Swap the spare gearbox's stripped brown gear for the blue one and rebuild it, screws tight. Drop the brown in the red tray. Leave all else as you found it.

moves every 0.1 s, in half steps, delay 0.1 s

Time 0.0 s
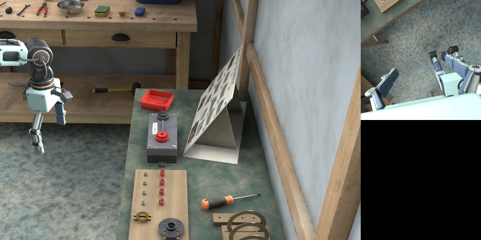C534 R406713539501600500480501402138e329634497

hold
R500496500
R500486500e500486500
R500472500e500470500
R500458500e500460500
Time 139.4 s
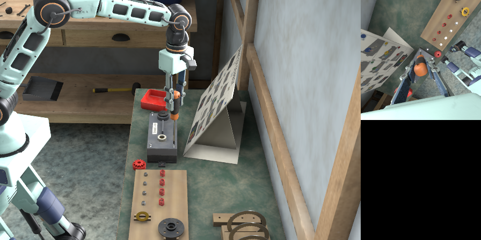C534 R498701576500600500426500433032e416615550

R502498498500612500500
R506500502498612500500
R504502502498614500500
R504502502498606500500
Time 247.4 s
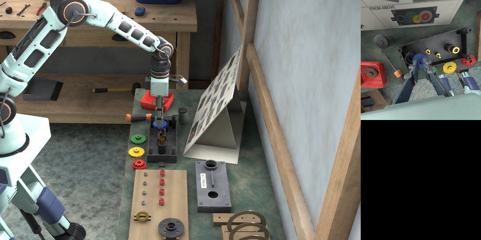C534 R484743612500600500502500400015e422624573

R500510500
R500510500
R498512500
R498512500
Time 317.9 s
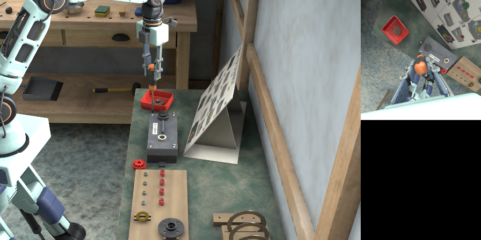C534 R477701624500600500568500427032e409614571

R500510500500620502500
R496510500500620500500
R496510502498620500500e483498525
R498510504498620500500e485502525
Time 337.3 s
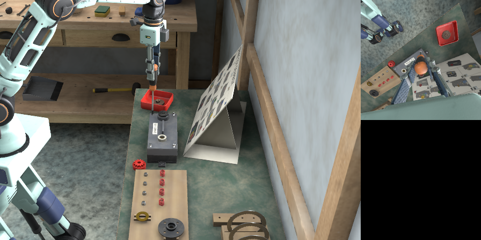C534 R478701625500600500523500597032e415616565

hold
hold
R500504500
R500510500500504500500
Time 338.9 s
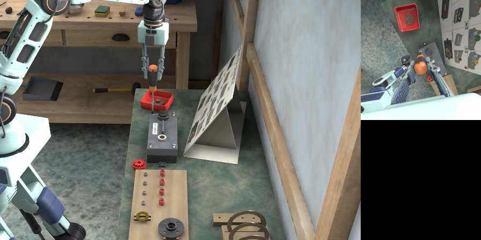C534 R478702624500600500597500477032e410615571

R500508500500562500500
R498508500500560500500
R498508500500560500500
R498508500500560500500
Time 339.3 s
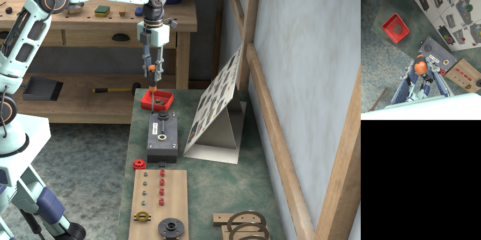C534 R478702624500600500577500436032e409615572

R498508502498560500500
R498508504498560500500
R498508500500560500500
R500508500500558500500
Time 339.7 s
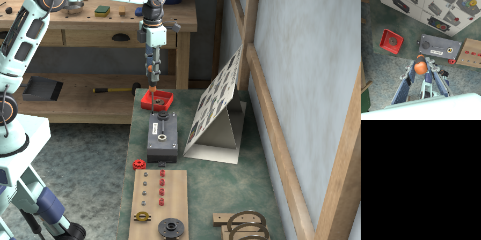C534 R477702624500600499542500409032e408615574

R498508500500558500500
R498508500500560500500
R498508500500560500500e491500516
R498508502500560500500
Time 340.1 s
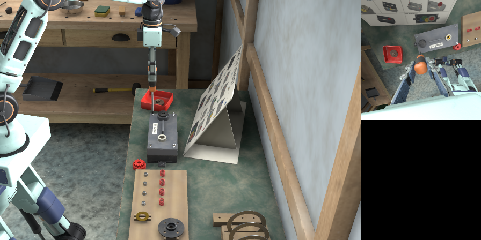C534 R477702624500600500499500400032e406614575

R500508504498562500500
R500508502500560500500
R500500500500492500500
hold
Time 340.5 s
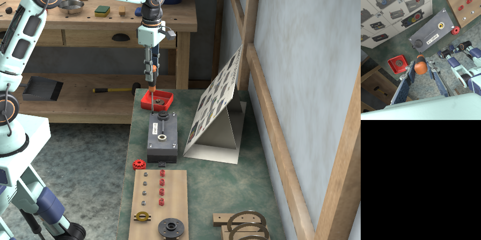C534 R477702624500600500459500409032e404614578

hold
hold
hold
R500486500
R500470500500494500500
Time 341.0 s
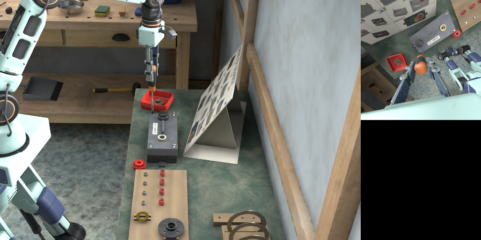C534 R477702624500600500471500404032e404614577

R502452498500454500500
R504444494500412500500
R513452479500394502500
R518468463500390502500
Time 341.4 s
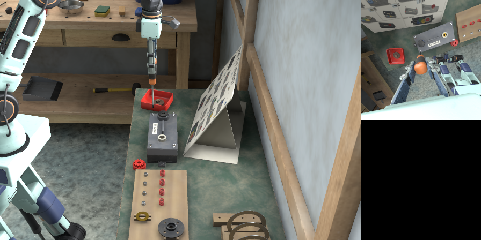C534 R477693624501600500505500400032e404613575

R523484445500390502500
R527490433500390500500
R530496424500390500500
R534498418500388500500
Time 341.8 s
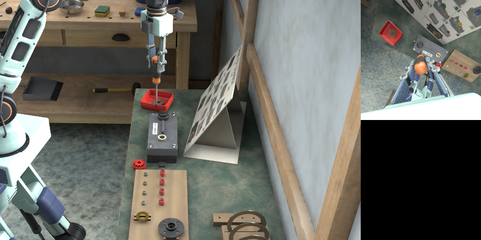C534 R482688613500600500576499435032e407612568

R538500416500390502500
R538500418500390502500
R534502418500388500500
R530500422500390498500
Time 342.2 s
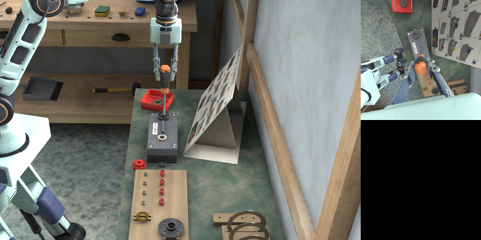C534 R491688595500600500599500513032e411612559

R526498429500390498500
R527498437500396500500
R518500459498436500500
R513500475498478500500
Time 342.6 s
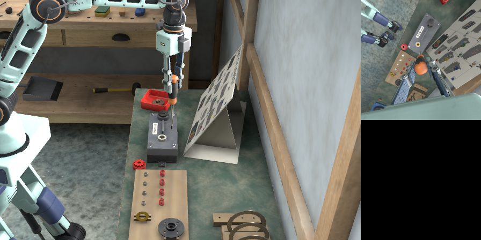C534 R497688579501600500559500581032e414613551

R505498490
R502500494500500500500
hold
R500500502
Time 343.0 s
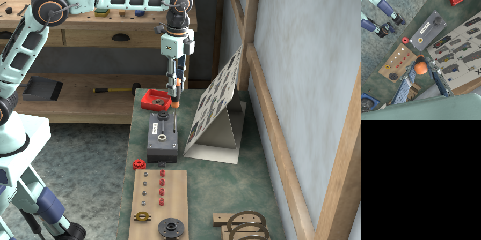C534 R499688576500600499550500586032e415614549

hold
hold
hold
R500514500e498500506
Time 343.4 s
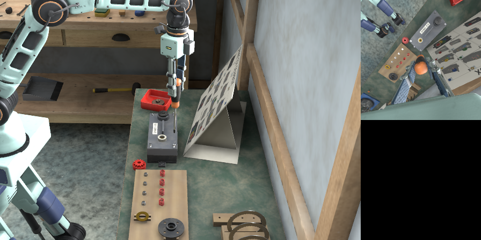C534 R499688576500600499551500586032e415614550

R500530502
R500536502
R500538500
R500532500
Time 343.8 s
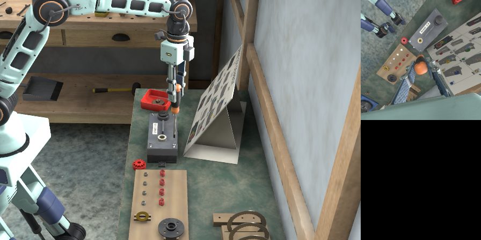C534 R499694576500600499550500586032e415614550

R500524500
R500516500
R500510500
R500508500
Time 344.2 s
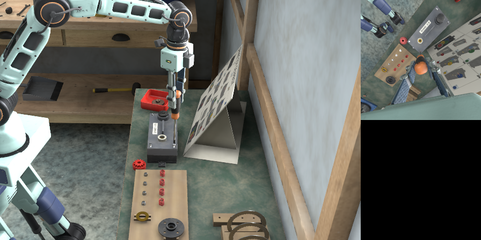C534 R499699576500600499551500586032e416615550

R500508500
R500508500
R500510500502502500500
R500512498502524500500
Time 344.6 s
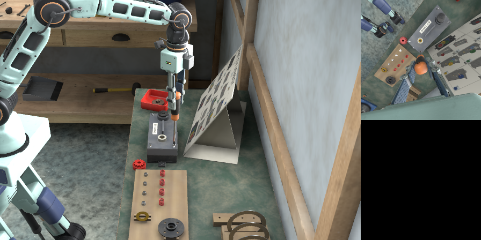C534 R499700576501600499551500586032e416615550

R500512498502550500500
R500512502500582500500
R500512500500608500500
R500512500500620500500
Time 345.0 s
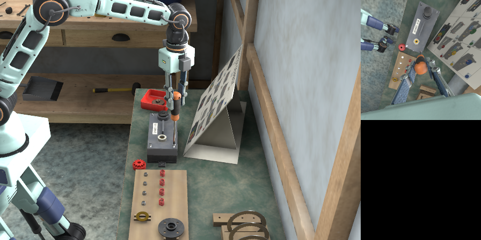C534 R499700576501600500584500555032e416614551

R500512500500622500500
R500512500500620500500
R500512500500620500500
R500512500500620500500
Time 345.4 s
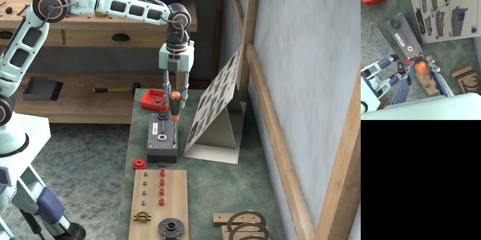C534 R499700575501600499595499469032e414614555

R500512500500620500500
R498512500500620500500
R498510502500620500500e493500526
R498510502500620500500
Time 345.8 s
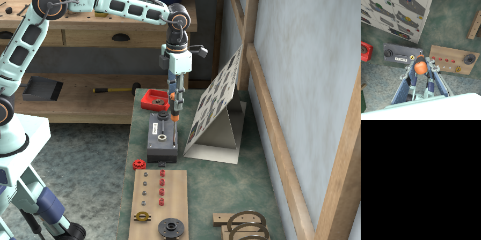C534 R499700575501600500534499406032e414614559

R498510502500620500500
R498510502500620500500
R498510500502622500500
R498510504500622500500
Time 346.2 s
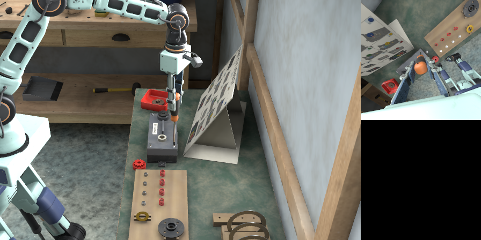C534 R498700575501600499449500414032e412614564

R498510504500622500500
R500510506500620500500
R500510502502620500500
R500510502502620500500
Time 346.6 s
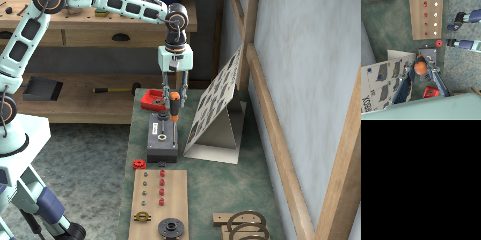C534 R498700576501600499401501487032e411615568

R502510504500614500500e501510530
R504510502500572502500
hold
R500510502500504500500
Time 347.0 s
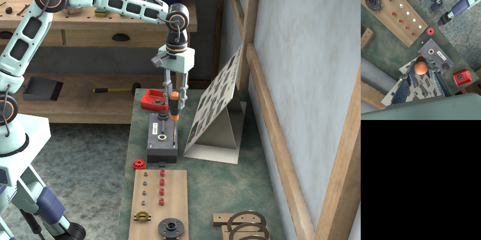C534 R499701576500600500413500549032e412616573

hold
hold
R500500500
R500492498502494500500
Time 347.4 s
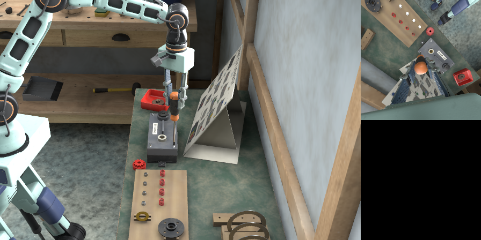C534 R498701576501600499413501550032e412617573

R498490498502454500500
R498494498502410500500
R498498500500390500500
R498500498500386500500
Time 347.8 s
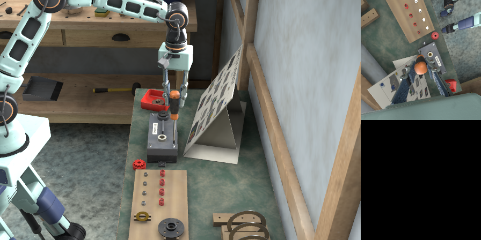C534 R498699576501600500400501507032e411615571

R498500498500386500500
R500500500500386500500
R500500500500388500500
R502498500500388502500
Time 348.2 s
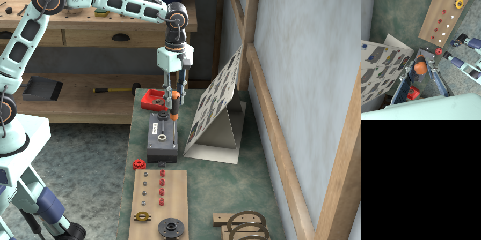C534 R498699576501600500430500429032e411614566

R502498498500388502500
R502500496502388500500
R500500496502388500500
R500500500500386500500
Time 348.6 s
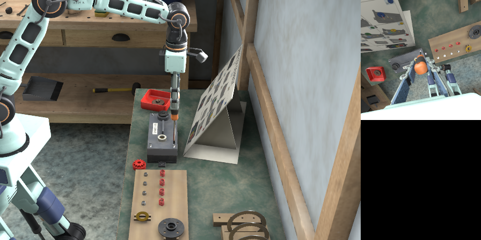C534 R498699575500600500507500400032e412614561

R502500502500388500500e504502492
R502500500500386500500
R500500500500386500500
R502498500500386500500
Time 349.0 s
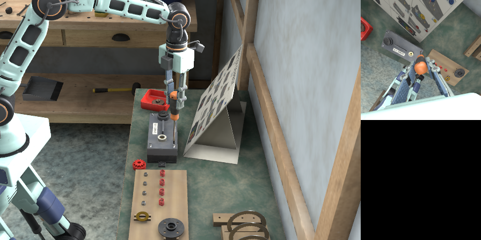C534 R499699575500600500573500431032e413614558

R502498502500388500500
R500500502500386500500
R500502502500384500500
R500502502500388500500
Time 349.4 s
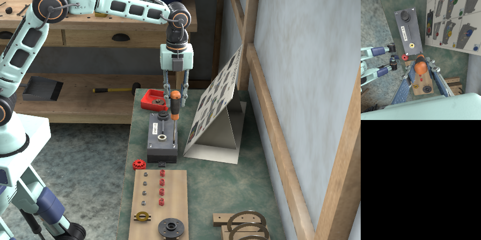C534 R499699575501600499598499521032e414614554

R504502502500386502500
R502500502500396502500
R500500498502434500500
R500500498502476500500
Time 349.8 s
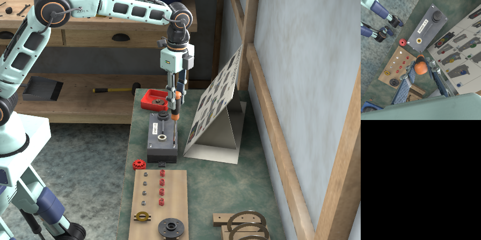C534 R499700576500600500554500584032e416615551

hold
hold
R500506500
R500510498500504500500
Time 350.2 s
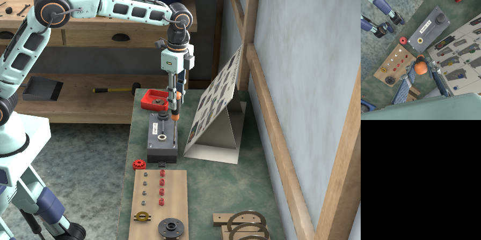C534 R499700576500600500550500587032e416615550

R500510500500526500500
R500508500500552500500
R500508502498582500500
R498508498500608500500
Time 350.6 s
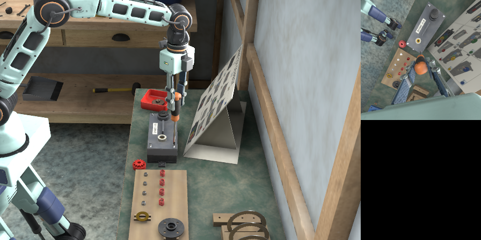C534 R499700575500600500572500570032e416615550

R498508498500616500500
R498508500500620500500
R498508502498622500500
R498508500500620500500e493498526
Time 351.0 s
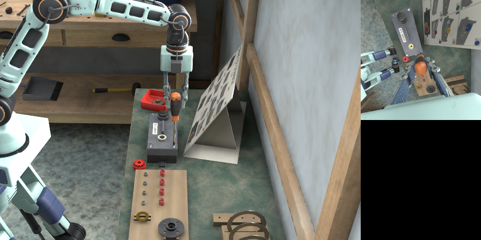C534 R499701575501600500599499490032e415614554

R498508500500620500500
R498508502500620500500
R496508502500620500500
R498508502500622500500
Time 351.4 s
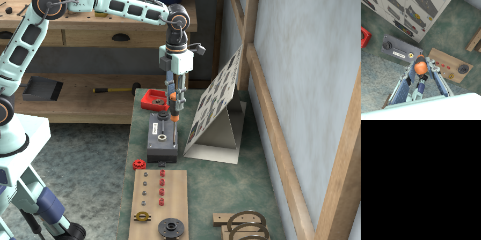C534 R498701575501600500555499416032e413614559

R502508502500620502500
R502508502500620502500
R500508502500620500500
R496508502500620498500
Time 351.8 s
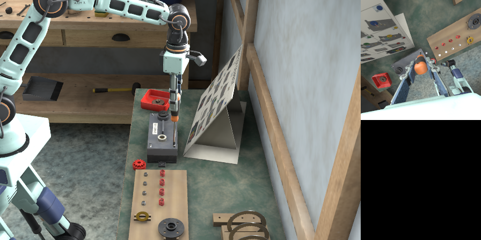C534 R499701575500600499469499405032e413615563

R498508504500622498500
R500508502500622500500
R502508504500620500500
R502508502500622500500e499508530
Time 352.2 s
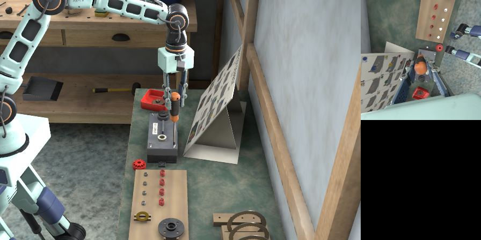C534 R498701576500600500406500465032e412615567

R502508502500620500500e497508530
R502506500500614500500e497506526
R502500500500572500500
R500492500500520500500
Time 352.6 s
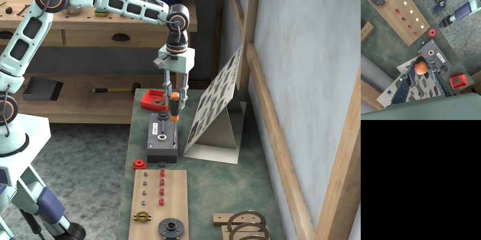C534 R499701576500600500411500546032e412616573

R500490500500458500500
R496494500500410498500
R500498500500390500500
R496500500500386500500
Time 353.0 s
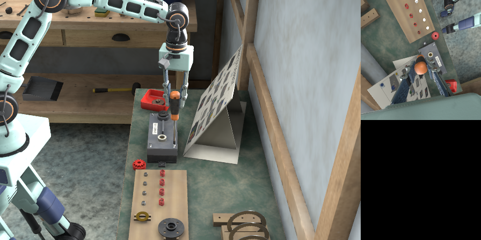C534 R498700576501600500400501507032e411616571

R500500498502386502500
R498500496502386500500
R500500496502386500500
R500500500500386500500
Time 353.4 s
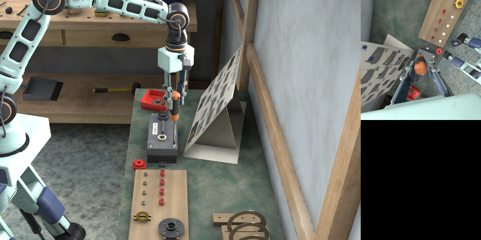C534 R498700575501600500429501430032e412614566

R500498500500386500500
R500498500500388500500
R500500500500388500500
R500500502500386500500
